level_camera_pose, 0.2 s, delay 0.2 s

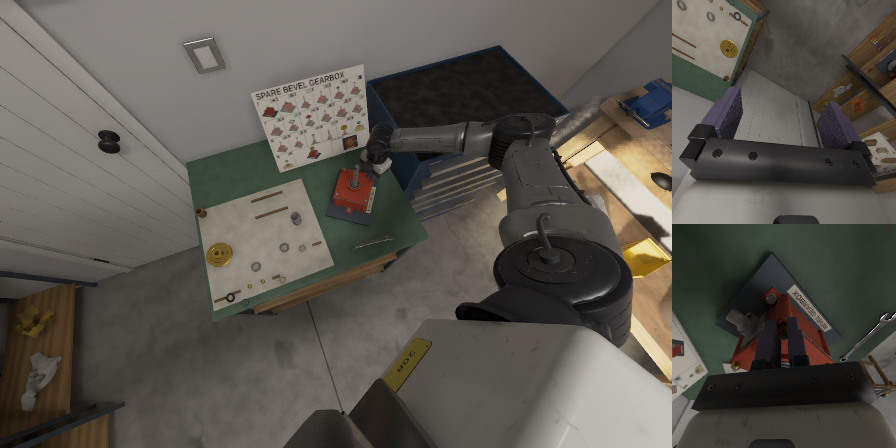R 133 698 479, 0 100 0, 67 0 -74, 12. L -510 194 -105, 0 100 0, -71 0 -71, 94. Base. Head -45 68. Camera 1627, 0 93 37, 100 0 0
R533675370500600500567500426012 L372549224500600500429500429094 B500500500 E500500

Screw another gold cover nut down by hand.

R533675370500600500515500401027 L373549224
